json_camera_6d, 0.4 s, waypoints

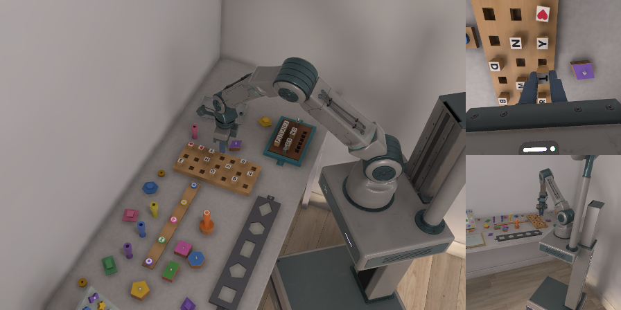R -32 -28 1787, -5 65 76, 27 -72 64, 18. Base. Camera 1413, 5 -66 -75
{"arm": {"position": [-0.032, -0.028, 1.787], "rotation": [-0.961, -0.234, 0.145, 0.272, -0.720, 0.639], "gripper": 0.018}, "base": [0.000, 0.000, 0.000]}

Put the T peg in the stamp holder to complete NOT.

{"arm": {"position": [0.021, -0.066, 1.789], "rotation": [-0.999, -0.008, -0.053, -0.028, -0.757, 0.653], "gripper": 0.000}, "base": [0.000, 0.000, 0.000]}
